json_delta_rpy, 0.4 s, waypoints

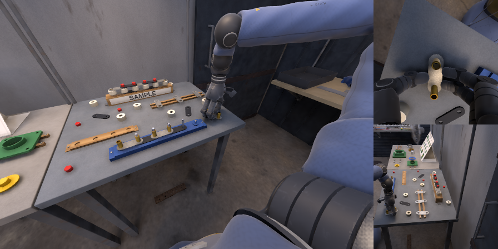R 549 -391 7, 0 0 -100, -41 91 0, 24, tips 0 -25 159, 15 22 160, -15 22 160. Base. Camera 131 -43 384, 69 -33 -64, -43 -90 0

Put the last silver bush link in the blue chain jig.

{"arm": {"position": {"x": -14.0, "y": 63.1, "z": 49.7}, "rotation": {"roll": -0.1, "pitch": -0.5, "yaw": 23.7}, "grip": 0.06, "thumb": {"thumb_x": 0.0, "thumb_y": 8.7, "thumb_z": -4.3}, "index": {"index_x": 0.0, "index_y": -7.1, "index_z": -3.0}, "middle": {"middle_x": 0.0, "middle_y": -6.1, "middle_z": -3.0}}, "base": {"forward": 0.1, "left": 0.1, "turn_left": 0.0}}
